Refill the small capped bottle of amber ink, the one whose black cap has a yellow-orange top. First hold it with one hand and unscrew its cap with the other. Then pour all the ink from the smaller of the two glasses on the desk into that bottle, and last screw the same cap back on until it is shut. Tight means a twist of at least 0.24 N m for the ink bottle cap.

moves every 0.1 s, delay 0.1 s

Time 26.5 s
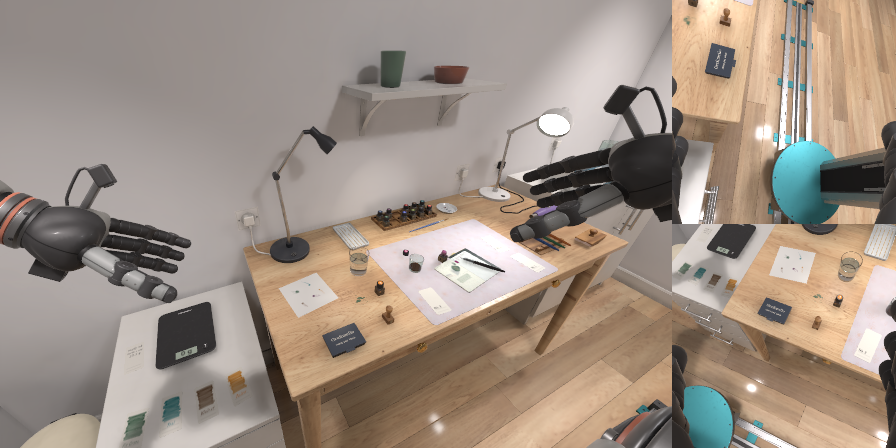C532 R564551333440565546560499580126t500425645i523574647m500574647r477574647e637586294 L439570323579560517542469414126t500576645i523426647m500426647r477426647e366588255

hold
B500496497
B500487490
B500474481
B500462471
B501452463
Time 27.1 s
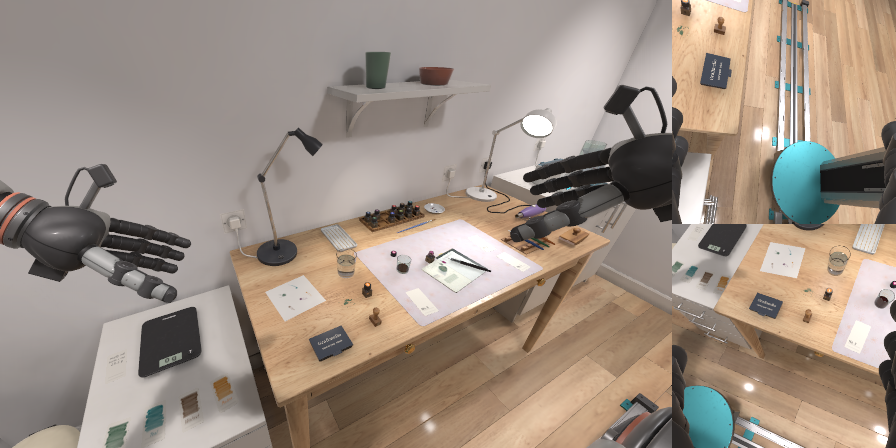C532 R565550333440565546560498580126t500425645i523574647m500574647r477574647e636586295 L439570323579559517541469414126t500576645i523426647m500426647r477426647e365588253

B503445458
B505440455
B507439453
B509441453
B511445455
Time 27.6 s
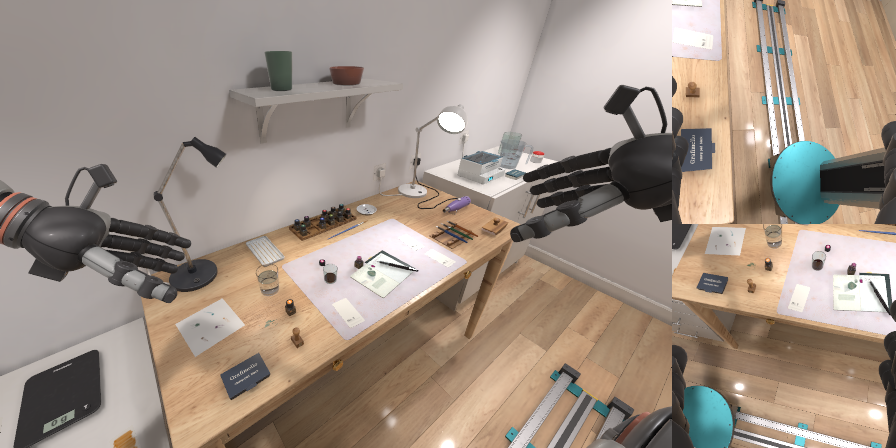C532 R564551333440565546560499580126t500425645i523574647m500574647r477574647e633586294 L439570323579560517542469414126t500576645i523426647m500426647r477426647e362588250

B511451460
B510460467
B509471475
B506482485
B502493494
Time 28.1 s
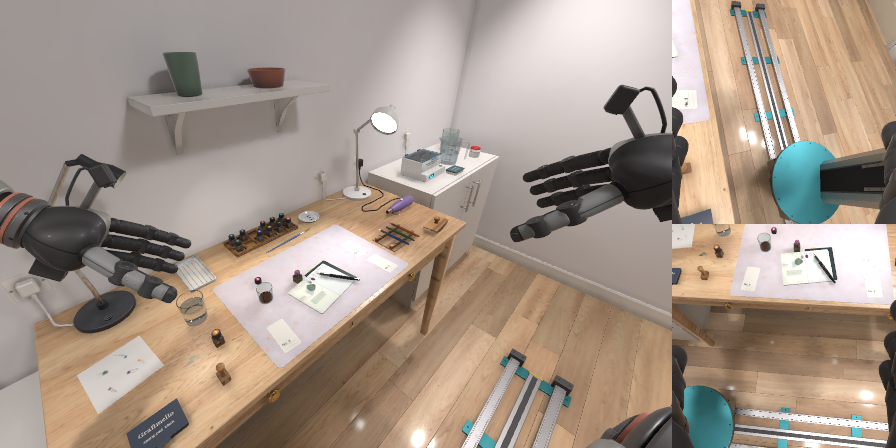C532 R564551333439565546560499580126t500425645i523574647m500574647r477574647e635586294 L439570322578560517542469414126t500576645i523426647m500426647r477426647e364588253

hold
hold
hold
hold
hold
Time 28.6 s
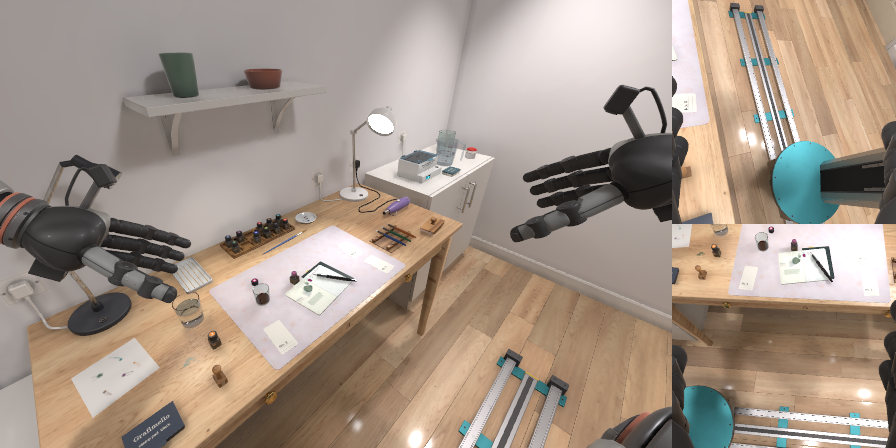C532 R564551333440565546560499580126t500425645i523574647m500574647r477574647e637586294 L439570323579559517542469414126t500576645i523426647m500426647r477426647e366588255

hold
hold
hold
hold
hold
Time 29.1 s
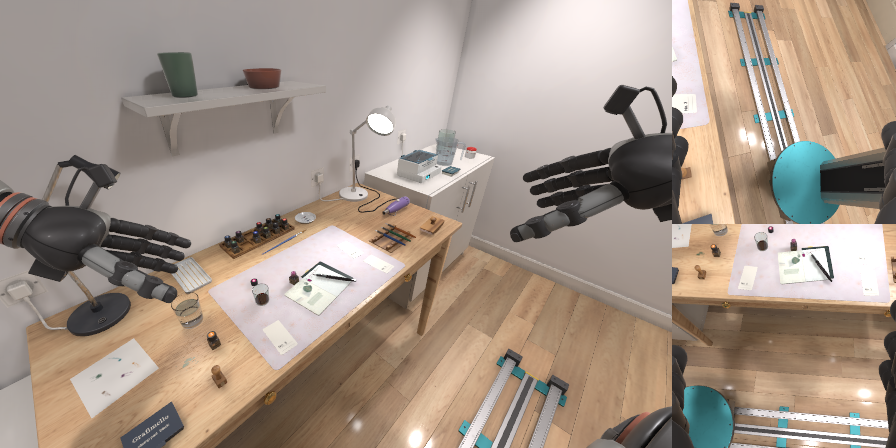C532 R564551333440565546560499580126t500425645i523574647m500574647r477574647e637586294 L439570323579559517542469414126t500576645i523426647m500426647r477426647e366588255

Li500495498r500495498
Li500487494r500487494
Li500481490r500481490
Li500485491r500485491
Li500487491r500487491
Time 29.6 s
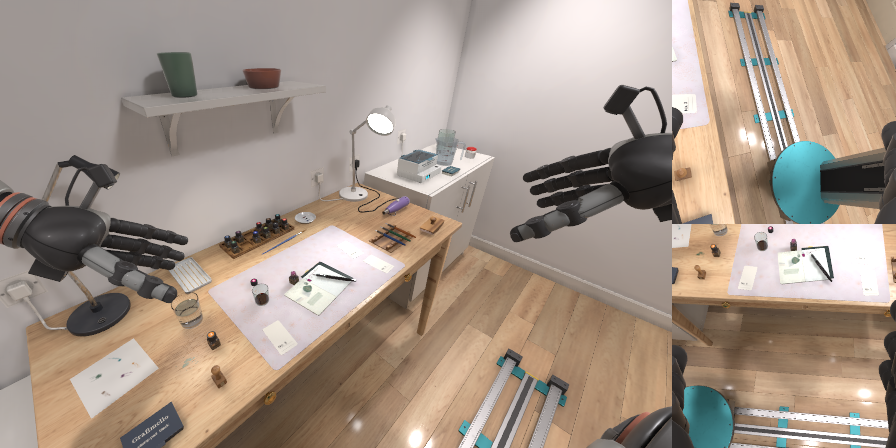C532 R564551333440565546560499580126t500425645i523574647m500574647r477574647e637586294 L439570323579560517542469414126t500576645i523411639m500426647r477411639e366588255

Li500488491r500488491
hold
hold
hold
Ri500505498r500505498
Ri500514493r500514493
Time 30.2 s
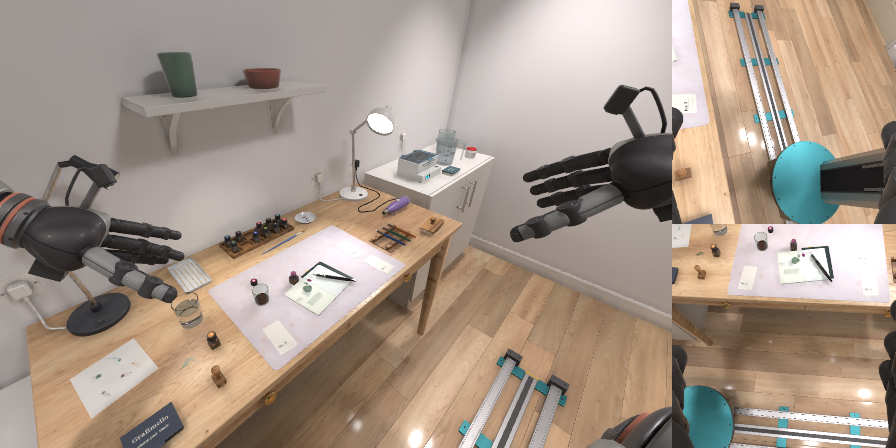C532 R564551333440565546560499580126t500425645i523574647m500574647r477574647e637586294 L439570323579560517542469414126t500576645i523398629m500426647r477398629e366588255

Ri500523487r500523487
hold
Ri500513491r500513491
Ri500509493r500509493
hold
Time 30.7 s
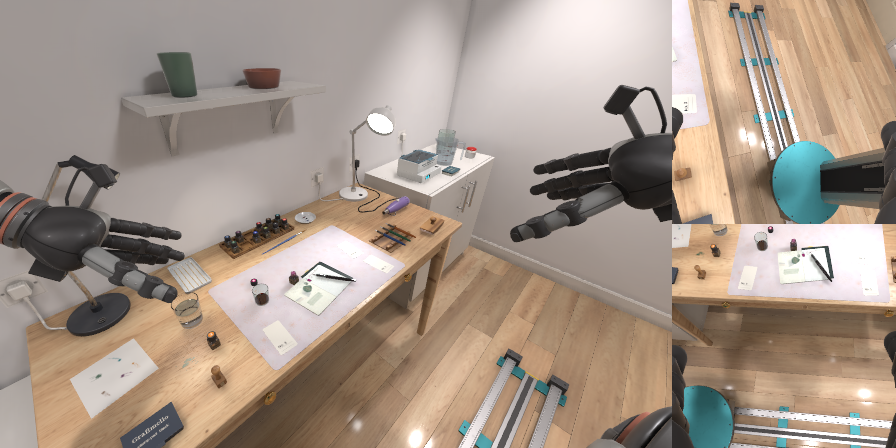C532 R564551333440565546560499580126t500425645i523597634m500574647r477597634e637586294 L439570323579560517542469414126t500576645i523397629m500426647r477397629e366588255

hold
hold
R499500500499500501500
R496500500498500504500
R491499500495501507500
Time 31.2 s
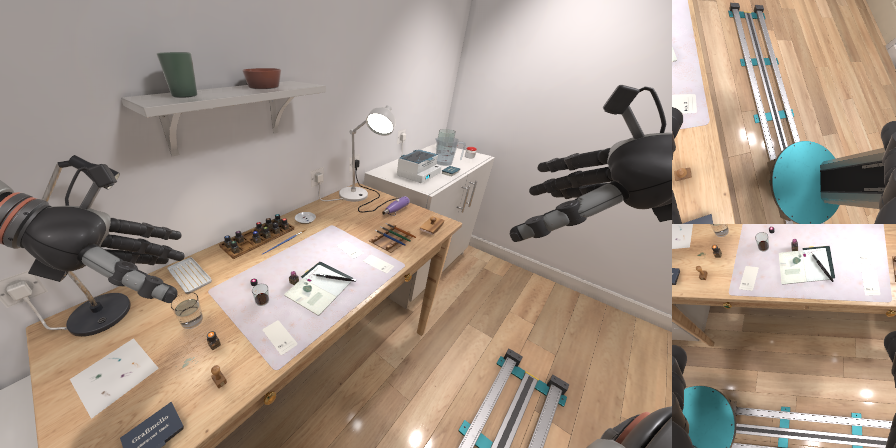C532 R564551333439565546560501580126t500424645i523603629m500574647r477603629e637586294 L439570323579560517542469414126t500576645i523397629m500426647r477397629e366588255

R487499499492501510500
R483498499490501514500e496509503
R480496498486501518500e495513504
R476494498482501522500e494512503
R474491498478501525500e494514502
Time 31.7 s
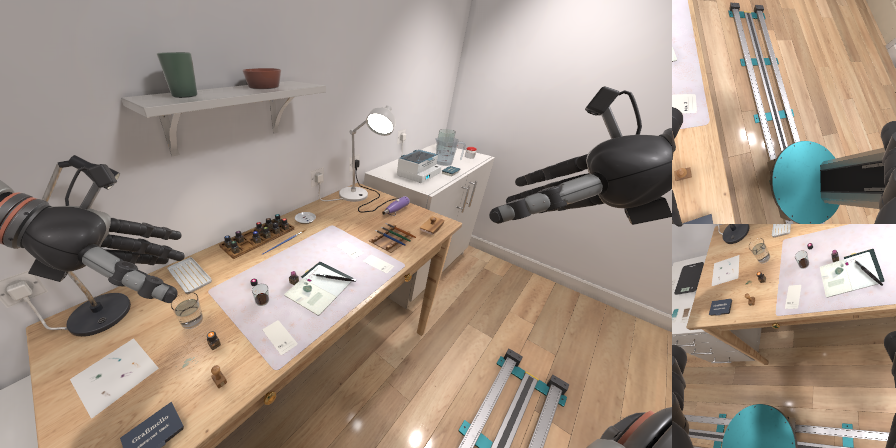C532 R554549332424555535557532575126t500424645i523603629m500574647r477603629e636589295 L439570323579560517542469414126t500576645i523397629m500426647r477397629e366588255

R473488497473501527500e492516504
R473485498468500529500e491517504
R473481499463499530500e490519505
R475478501458498531500e487520507
R478475505452496532500e485522508
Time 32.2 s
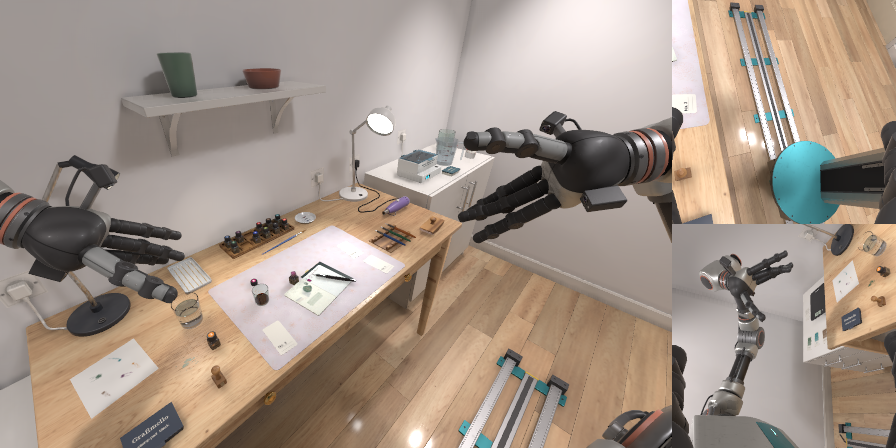C532 R539540331403522511524591534126t500424645i523603629m500574647r477603629e631597298 L439570323579560517542469414126t500576645i523397629m500426647r477397629e366588255

R481473511447493532500e484522508
R484474518442490531500e482522509
R486477525438487530500e479523509
R487482534435484529500e478523510
R486489542432481528500e476522511
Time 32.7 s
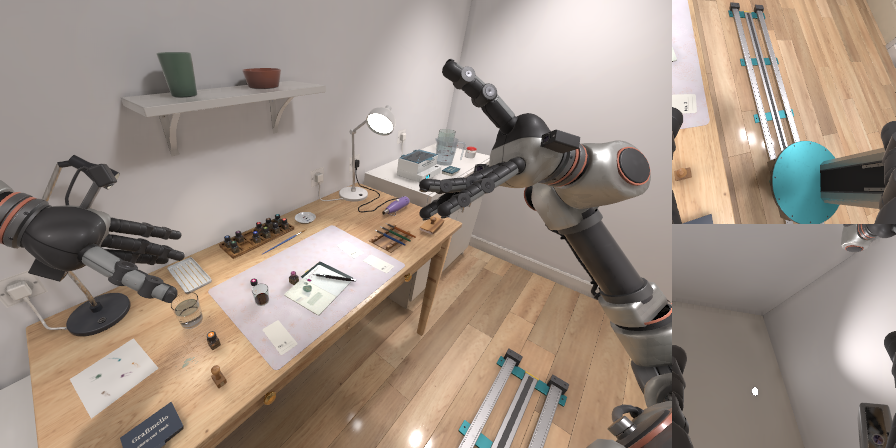C532 R529525340405468499477569432126t500424645i523603629m500574647r477603629e623608302 L439570323579560517542469414126t500576645i523397629m500426647r477397629e366588255

R482499549430478526500e475521511
R477511554430476525500e474519511
R470524555429475524500e473518511
R460537553429474522500
R449548548430475520500
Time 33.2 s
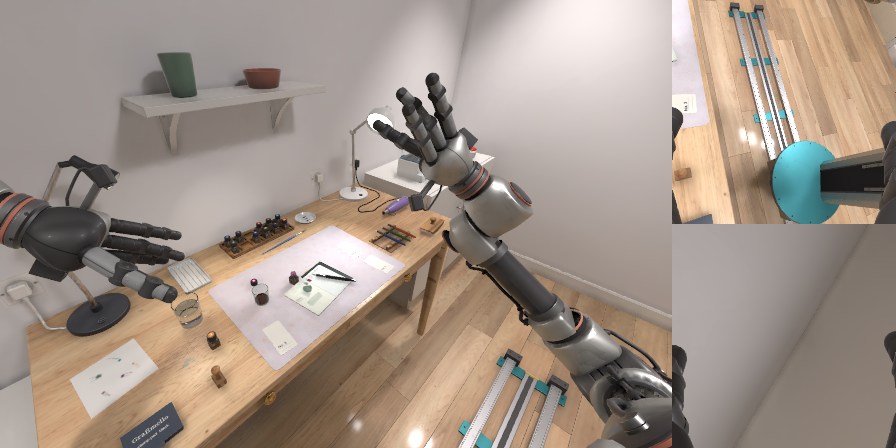C532 R516530368423443527515443420126t500424645i523603629m500574647r477603629e609618309 L439570323579560517542469414126t500576645i523397629m500426647r477397629e366588255

R438556538433477516500
R430557525440479511500e471502521
R427556513446482507500e473495524
R430556504451486503500e475492524
R434556496455489500500e476490523
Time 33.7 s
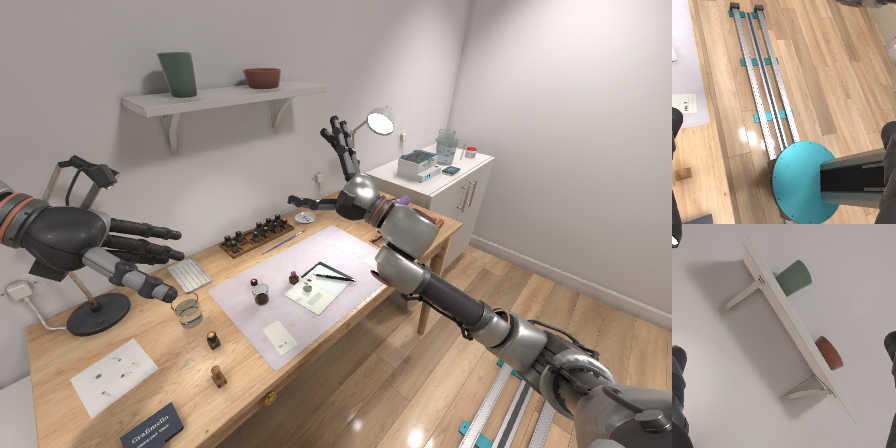C532 R480560384418471549546416528126t500424645i523603629m500574647r477603629e592622319 L439570323579560517542469414126t500576645i523397629m500426647r477397629e366588255

R440556490459492497500e478487522
R448555485463494495500e480486520
R456553482466496493500e482485519
R464550482470499492500e483485518
R472547483474501491500e484485516
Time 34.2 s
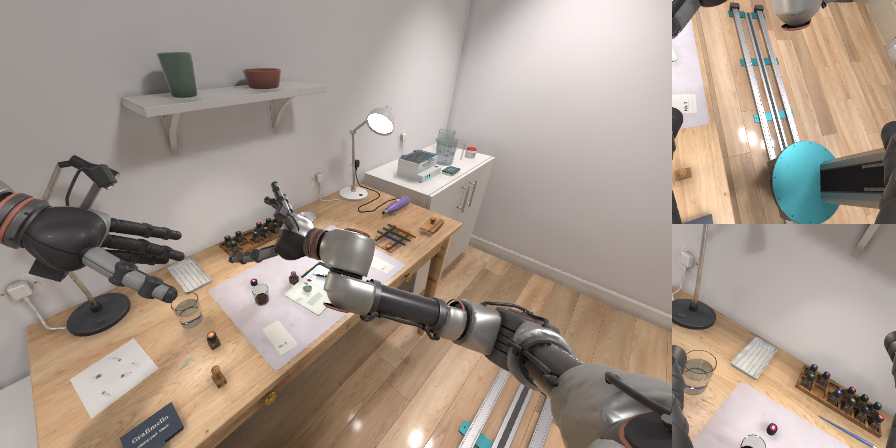C532 R450591376412512545536456582126t500424645i523603629m500574647r477603629e579617329 L439570323579560517542469414126t500576645i523397629m500426647r477397629e366588255

R479542484478502491500e486486513
R485535485482503492500e488488511
R490530488486503493500e490489510
R493524491489503494500e492491508
R496517493492502495500e494492506
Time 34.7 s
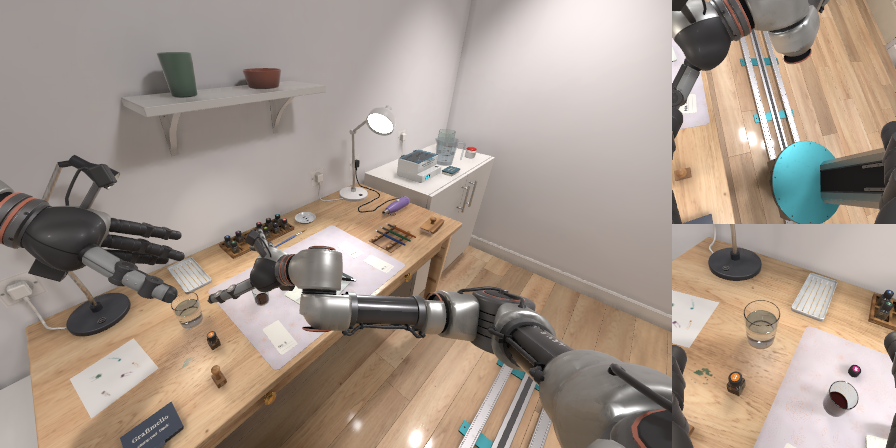C532 R441613369418540541536482591126t500424645i523603629m500574647r477603629e572611335 L439570323579560517542469414126t500576645i523397629m500426647r477397629e366588255

R498511495495501497500e496494504
R499505498
R499502499500500499500
R500500500
hold
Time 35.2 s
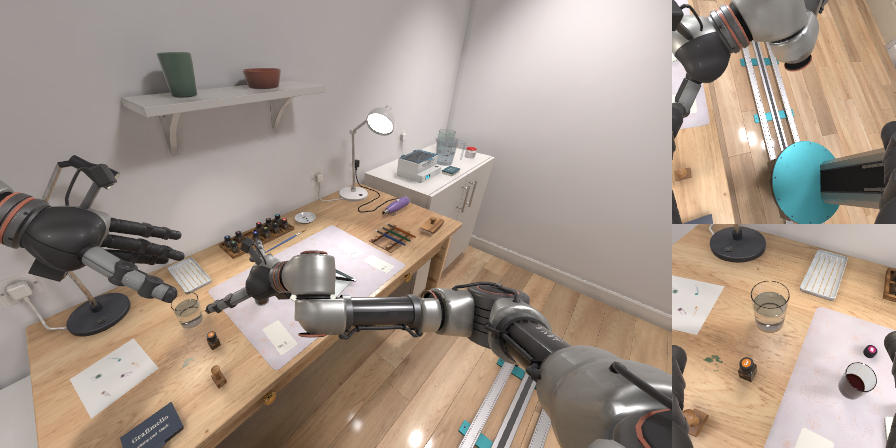C532 R440617367420545540537486592126t500424645i523603629m500574647r477603629e570609337 L439570323579560517542469414126t500576645i523397629m500426647r477397629e366588255

hold
R499500500t500505500m500495500 L500501501t500495500m500505500
R499501500t500511500m500490500 L499503502500500501500t500490500m500511500
R499503499t500511500m500489500 L498505503500501503500t500489500m500512500
R499504499t500510499m500489499 L497506505500501504500t500490500m500511500
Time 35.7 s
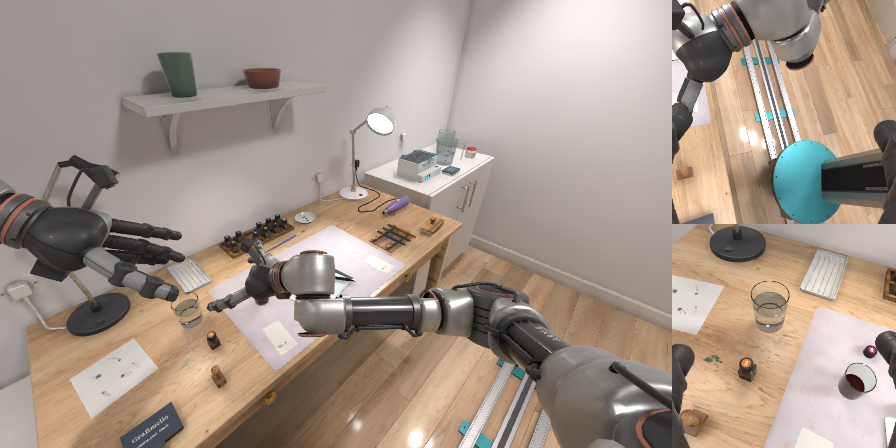C532 R440617367420545540537486592116t500432646i523603629m500566647r477603629e569609337 L439571323578560517542470414116t500568646i523397629m500434647r477397629e366588255

R498505499t500508499m500489499 L496509507500501505500t500492500m500511500
R497506498t500507500m500489500 L494512509499502506500t500493500m500511500
R497507498t500506500m500488500 L493515510499502508500t500494499m500511499
R496508498t500506500m500487500 L492517512500502509500t500494499m500511500
R496510497t500508500m500488500 L491518513500503510500t500493499m500512500
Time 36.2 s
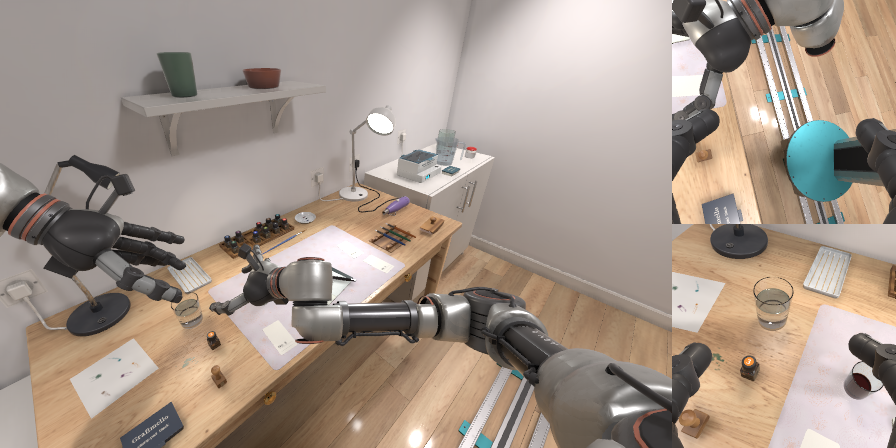C532 R439621366420545540537486592088t500443645i523603629m500548647r477603629e568611336 L436578328571569513542474413088t500557645i523397629m500451646r477397629e367586257

R495512496t500508500m500488500 L491520515499503511500t500492499m500512500
R495512496t500509500m500489500 L491521515499503512500t500491500m500512500
R495513496t500509500m500495500 L491521515500502512500t500490500m500512500
R494515495t500510500m500495500e495508495 L491520515500502511500t500490500m500512500
R494515494t500509500e495508495 L491521515499503511500t500491500m500505500
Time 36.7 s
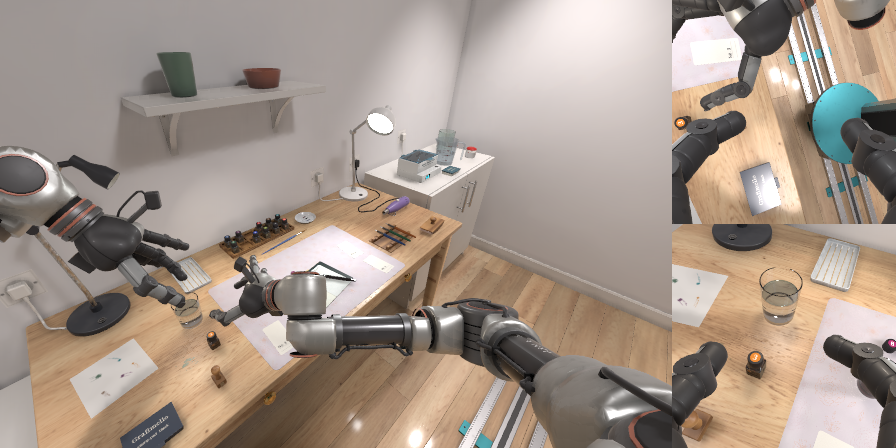C532 R436627364420545540537486592062t500454645i523603629m500534647r477603629e566616333 L430589336556583509542481411059t500546645i523397629m500469647r477397629e369581262

R494516495t500509500e495509494 L490521515499503512500t500490500m500505500
R493516496499500500500t500500499m500498500 L491521516500503512500t500488500
R493516498t500508499i500498501m500485497r500498501 L491521515500503512500t500488500
R493516499t500502500i500500499m500499500r500500499 L491522515500503511500t500497500m500505499
R493516499t500505500i500501499m500503500r500501499 L490522515500503511500t500488497i500502502m500521493r500502502
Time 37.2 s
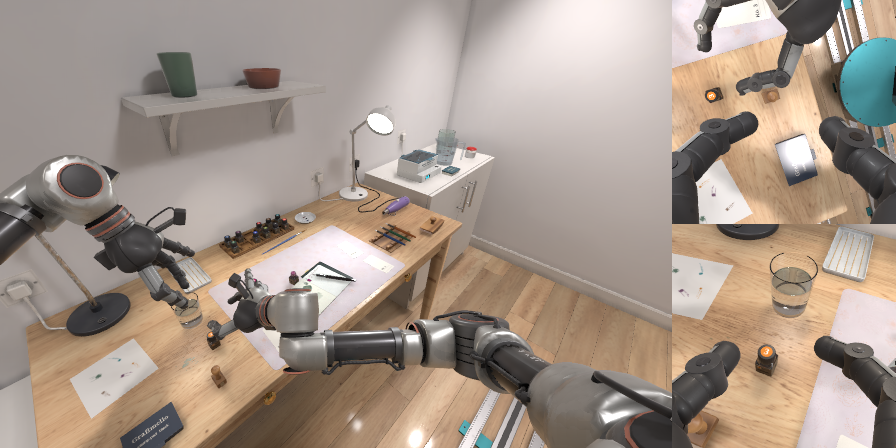C532 R432636362420546539537486592044t500463645i523601630m500524645r477601630e563621330 L425602344537593504539488409038t500531645i523397629m500476647r477397629e374577268

R492516499t500504500m500507501 L490521515500503512500t500496500i500500499m500499500r500500499
R493516500 L491521515500502512500t500491498i500501501m500507498r500501501
R493515500t500502500 L492522515500502511500t500500501i500499499m500489503r500499499
R493514500e493506495 L492522515499503511500i500497497r500497497
R493515500e493505496 L493522515499503510500i500498498r500498498
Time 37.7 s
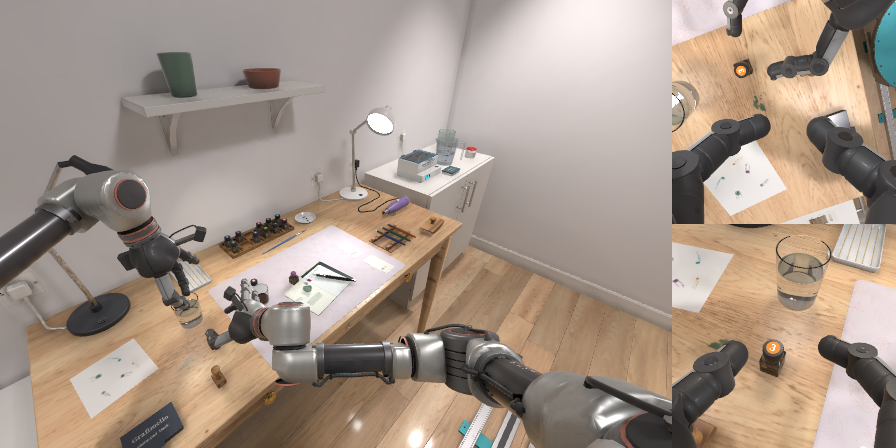C532 R428645361420546539537486592046t500467645i523603629m500530646r477603629e558626326 L419614352517599501536495407026t500525644i523399631m500481645r477399631e381574274

R493514500e493505495 L495523515500502509500i500498498r500498498
R494512501e493505495 L496523514501502508500i500497497r500497497
R495509501e494504496 L497523513500502507500
R496509500e495504496 L499523512500501505500
R496508500e496504496 L501520511501501503500
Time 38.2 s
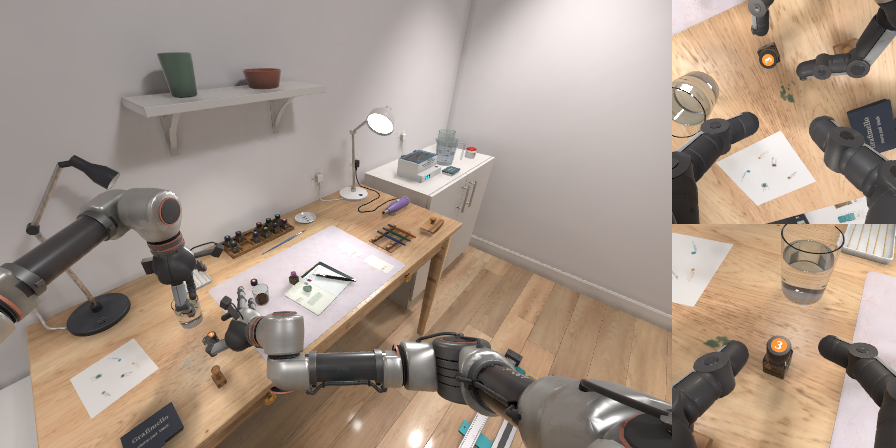C532 R425651362420546539537486592045t500467645i523603629m500530646r477603629e555628324 L416627360502600499532499405033t500526645i523399631m500476647r477399631e390574280

R497507500e496503497 L502517508
R497505500e497502498 L503514506500500501500
R498504500e498502498 L502511505
R499502500e498501499 L502507504
R499501500e499500499 L501504502
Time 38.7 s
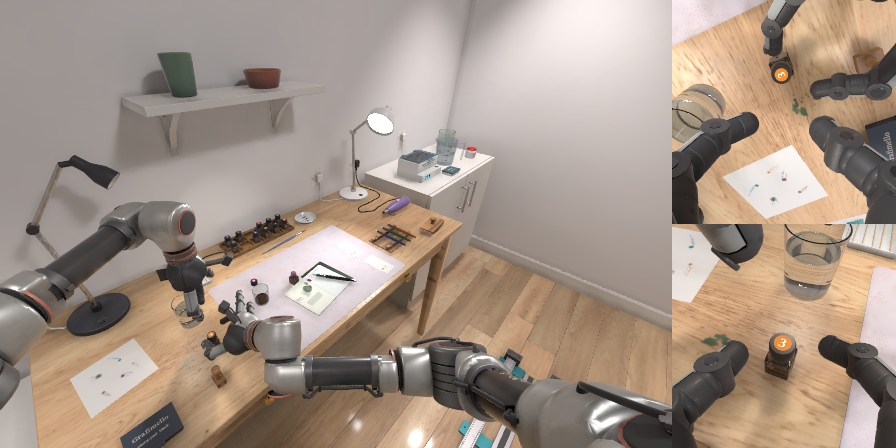C532 R423655362420546539537486592045t500467645i523603629m500530646r477603629e553630322 L417635364500600499532499405033t500526645i523399631m500476647r477399631e397576284

R499501500e499500500
Re500501500
hold
hold
R499503501t500503500m500498500
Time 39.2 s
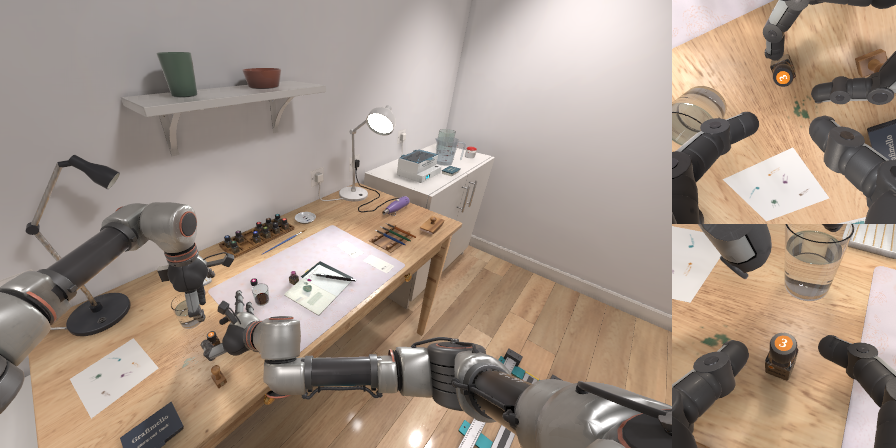C532 R423655362420546539537486592045t500467645i523603629m500530646r477603629e552630322 L417636364500600500532500405033t500526645i523399631m500476647r477399631e397577284

R498508502t500504499i500499501m500495499r500499501
R496514503t500512497i500495504m500482495r500495504
R494519504t500503500i500499500m500497500r500499500
R493519504t500499501i500501499m500504502r500501499
R494517503501501500500t500498502m500506503e491505493
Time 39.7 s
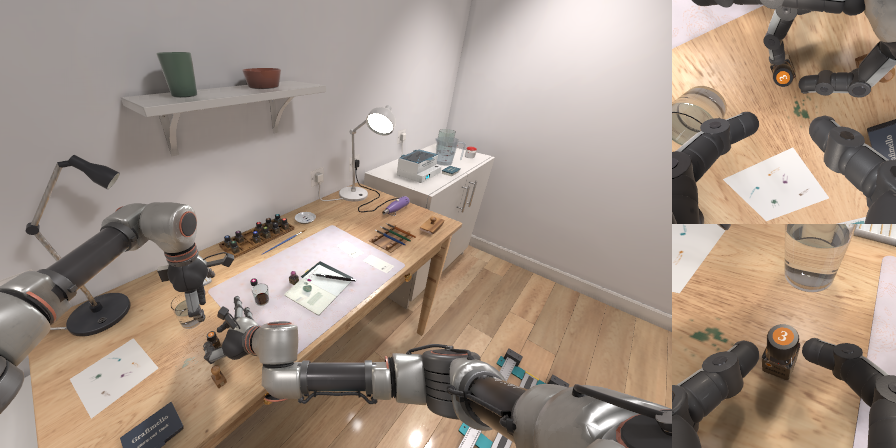C532 R421662363420546539537486592030t500474644i523600631m500521645r477600631e550632319 L417635364500600500532500405033t500526645i523399631m500476647r477399631e397577284

R495512502t500499501e493503495
R497508502
R499504501
hold
hold
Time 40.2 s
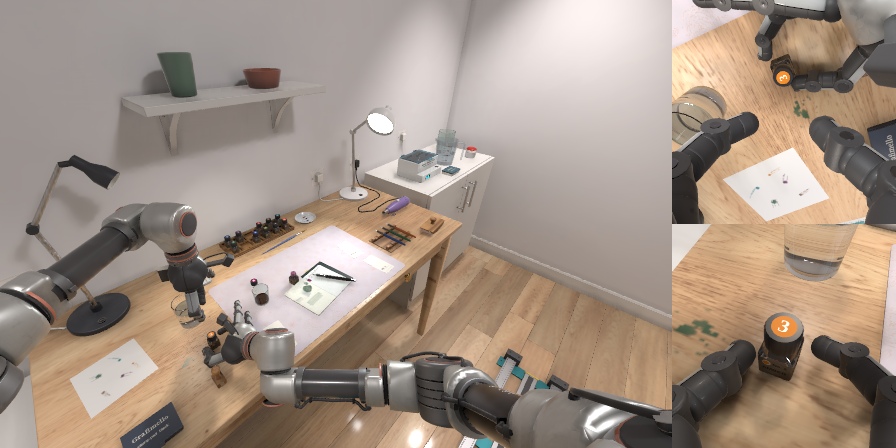C532 R419667364420545540538486591036t500472645i523603629m500526647r477603629e546634317 L417636364500600500532500405033t500526645i523399631m500476647r477399631e397577284

Rt500503500m500497500
Rt500509500m500491500
Rt500512500m500487500
Rt500507500m500495500
Rt500509497i500498502m500486494r500498502
Rt500520490i500494505m500467481r500494505
Rt500530482i500494505m500454468r500494505
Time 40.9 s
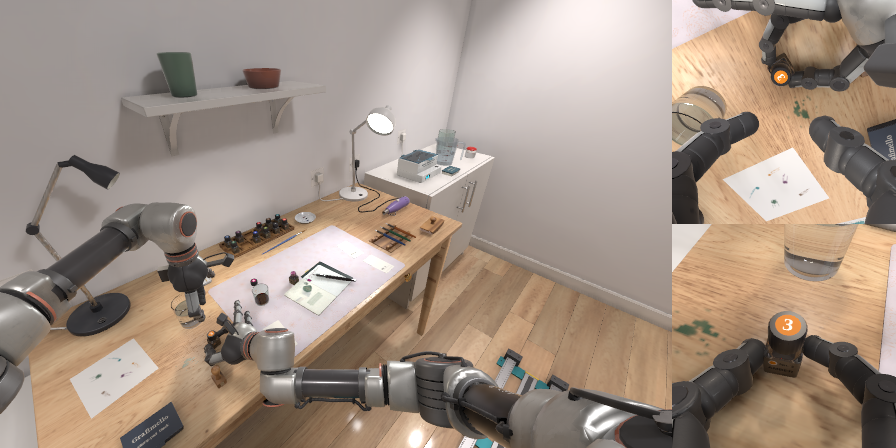C532 R419667364420545540538486591021t500480645i523602629m500519647r477602629e546634317 L417636364500600500532500405033t500526645i523399631m500476647r477399631e397577284

Rt500530483i500494505r500494505
Rt500531483i500494505m500454468r500494505
Rt500530484i500493505r500493505
Ri500493505r500493505
R500496500i500493504r500493504
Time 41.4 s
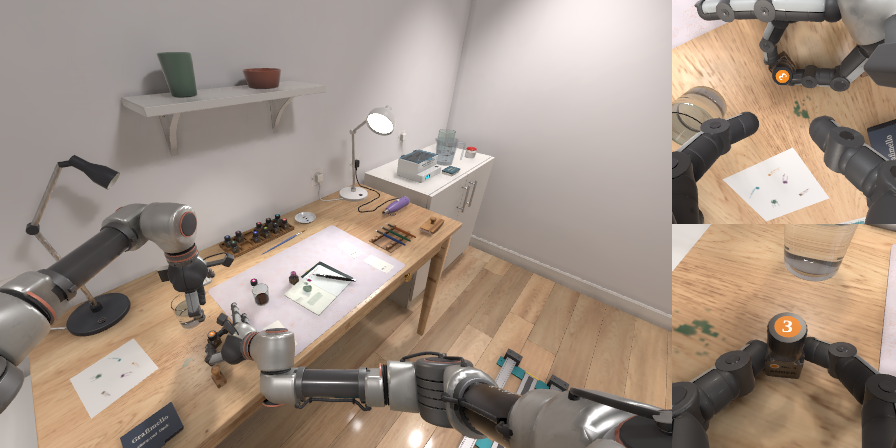C532 R419667364420545540538486591017t500482643i523593637m500517646r477593637e546634317 L417636364500600500532500405033t500526645i523399631m500476647r477399631e397577284

R500492500499500501500i500493504r500493504
R500485500
R500478500499500500500i500494503r500494503
R500476500498500500500
R500477500498500501500i500496502r500496502
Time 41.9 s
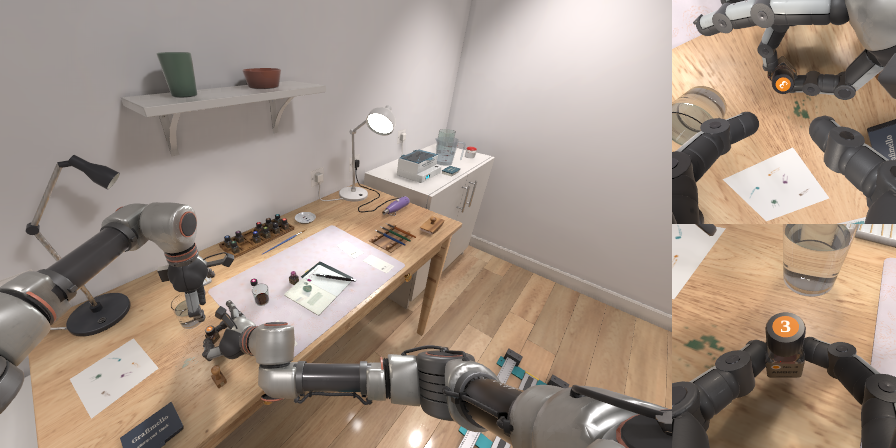C532 R419660364420545540538487592017t500482643i523584643m500517646r477584643e547632320 L417636364500600500532500405033t500526645i523399631m500476647r477399631e397577284

R500483500i500496502r500496502
R500489501e502492508
Re501494506
R500499500
hold
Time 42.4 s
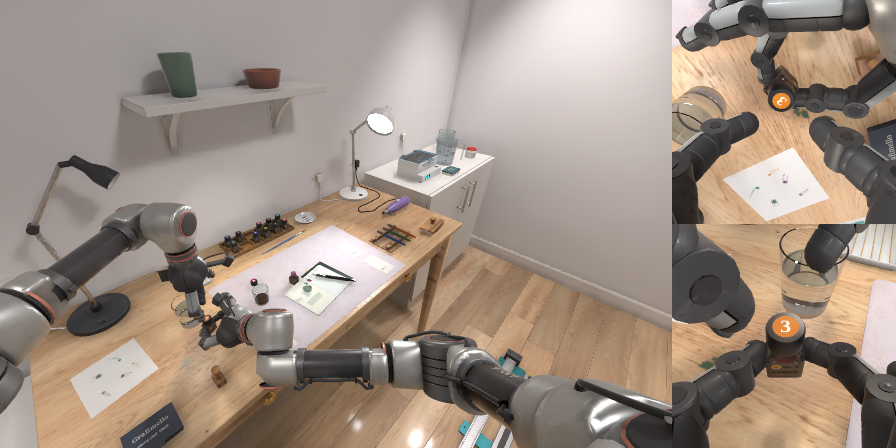C532 R419652364420545539538489592017t500482643i523578645m500517646r477578645e548628324 L417636364500600500532500405033t500526645i523399631m500476647r477399631e397577284

hold
L500505500i500498498r500498498
L500511501t500496499i500499499m500506498r500499499
L501517502t500499500i500498498m500501500r500498498
L501520502501500500500t500495499i500498498m500508498r500498498
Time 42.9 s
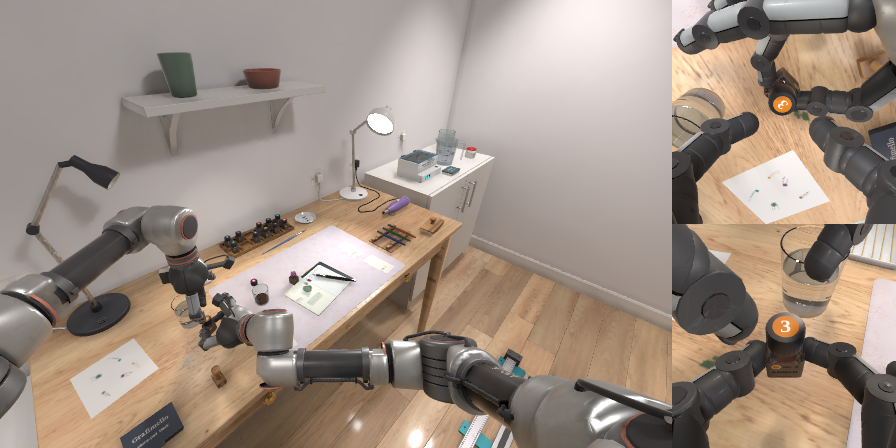C532 R419652364420545539538489592017t500482643i523578645m500517646r477578645e548628324 L417638364500600500532500405031t500526645i523400632m500477646r477400632e398578284

L500517501t500499500i500497497m500500501r500497497
L499511500t500495499i500498498m500507498r500498498
L500505500t500500501i500496496m500498501r500496496
Li500497498r500496496
Lm500496502
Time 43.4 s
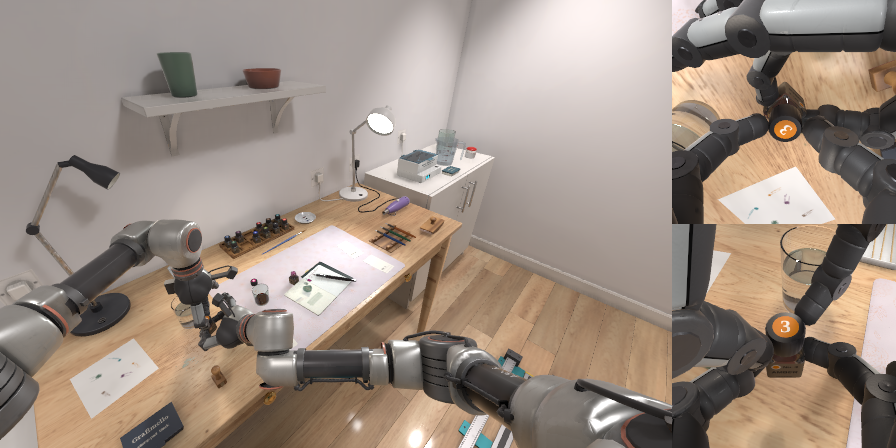C532 R419652364420545539538489592017t500482643i523578645m500517646r477578645e548628324 L417645365500600500532500405022t500522644i523401632m500482645r477401632e399581284

Lt500498500i500497497m500501501r500496497
Lt500495500m500508500
Lt500495500m500506500
Lt500495500m500506500
Lt500493498i500501501m500510496r500501500
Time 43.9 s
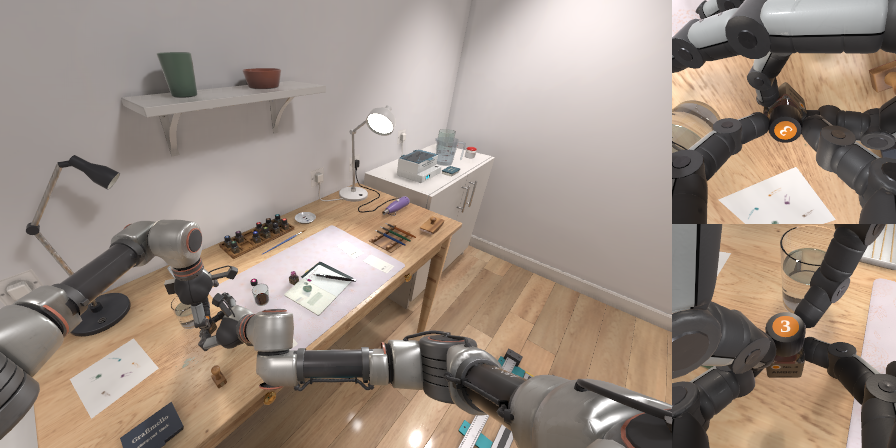C532 R419652364420545539538489592017t500482643i523578645m500517646r477578645e548628324 L417645365500600500532500405020t500520645i523398629m500483647r477398630e399581284

Lt500481492i500505504m500529485r500504503
Lt500470484i500506505m500543471r500506505
Lt500468481i500506505m500545468r500506505
Lt500467482i500506505m500545468r500506505
Lt500468482i500507505r500507505
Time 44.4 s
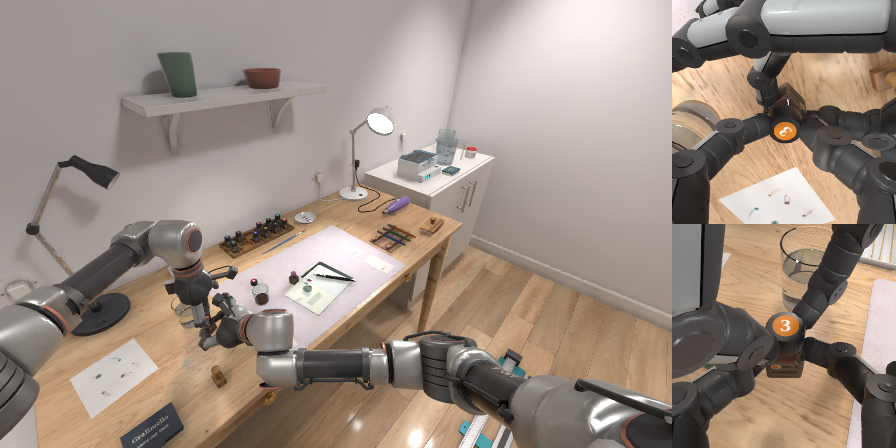C532 R419652364420545539538489592017t500482643i523578645m500517646r477578645e548628324 L417645365500600500532500405015t500518644i523403634m500485646r477403634e399581284

Li500507505r500507504
Li500507504r500507504
L500500500500499500500i500507504r500507504
L500500500500492500500i500507504r500507504
L500499500500486500500i500507504r500507504
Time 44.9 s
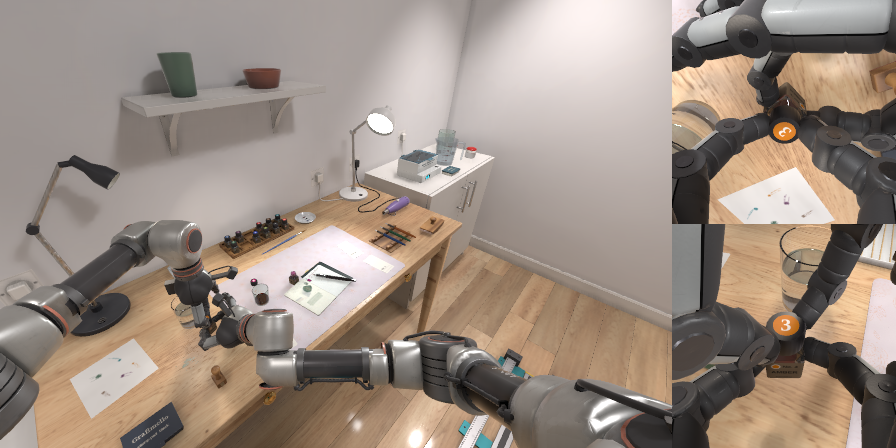C532 R419652364420545539538489592017t500482643i523578645m500517646r477578645e548628324 L417646365500600501533501406015t500517644i523413641m500485646r477413640e399581284

Rt500529485 L500499500500483500500i500506503r500506503
L500499500500482500500
L500499500500482499500
R500500500500500500500t500528486m500453467 L500499499500481499500
L500500499499481500500t500469483i500502501r500502501
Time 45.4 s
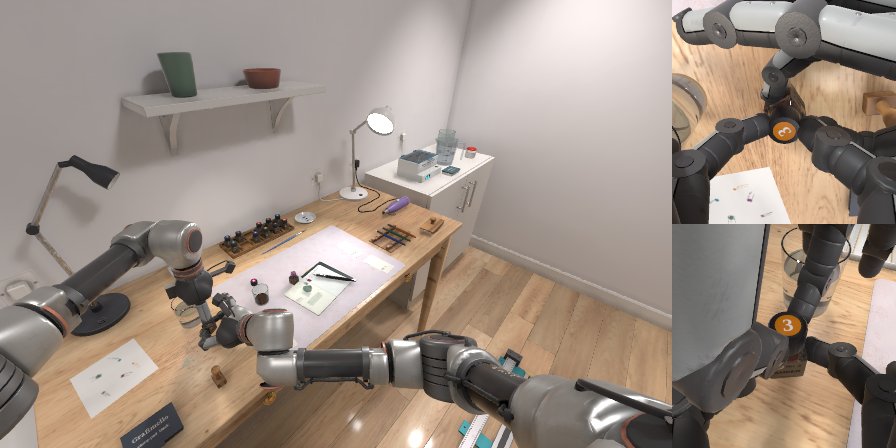C532 R419652364419545538538489592016t500483643i523578645m500518647r477578645e548627324 L417646365500600501560501420014t500517644i523421645m500485646r477421644e399581284

Rt500526487m500452465 L500500500499482500500
L500499500500481500500
L500499499500481500500
L500500499500481500500
L500500499500482500500
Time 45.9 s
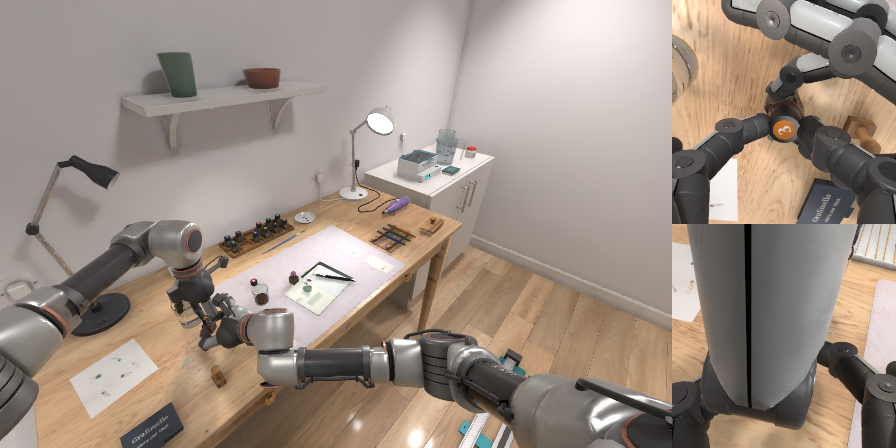C532 R419652364419545537537489592016t500485642i523578645m500519647r477578645e549627324 L417645365500600501584500445014t500517644i523422645m500485646r477422645e399582284

Rt500524489 L500500499499488500500
Rm500451463
hold
hold
Rt500527486m500453465 L500499500500478499500t500472485m500543471
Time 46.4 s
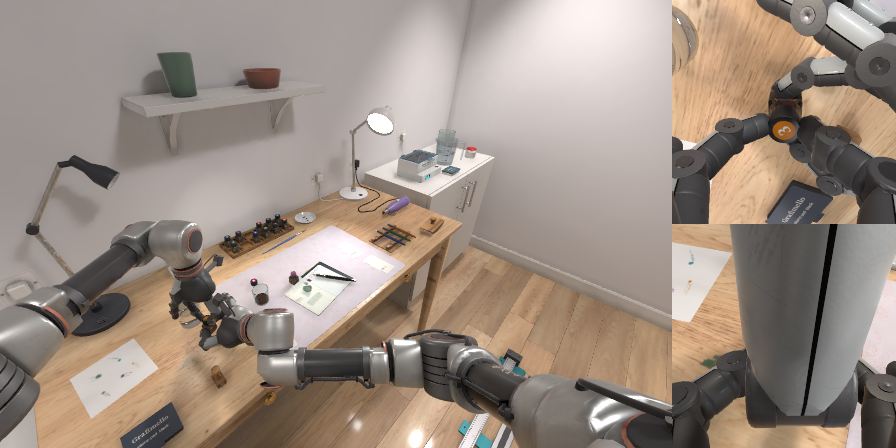C532 R419652364419545538537489592017t500483643i523578645m500517646r477578645e549627324 L417646365500600500592500460014t500517644i523422645m500485646r477423645e399582284

L500499501500457499500t500477489m500537479
L500499500500450500500t500480491m500532483
L501500500500450500500t500483492m500529485
L501500500500450500500t500485494m500527487
L500499500500449500500t500486495m500525489e501505499
